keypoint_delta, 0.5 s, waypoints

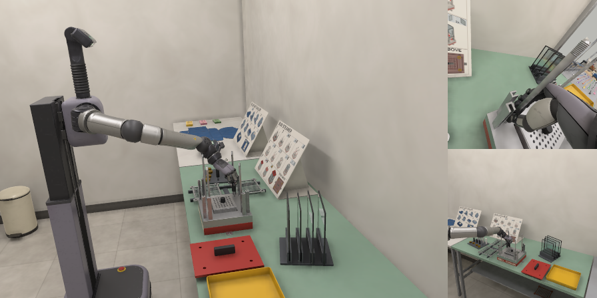R 4 595 1455, 24 95 21, 66 0 -75, 11, tips 12 27 104, 19 51 105, 5 51 105, -8 37 47. Base. Camera 1503, -2 29 96, 100 6 0

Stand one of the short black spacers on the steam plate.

R499527501509501491494501507t501511497i499494498m500495498r500500500
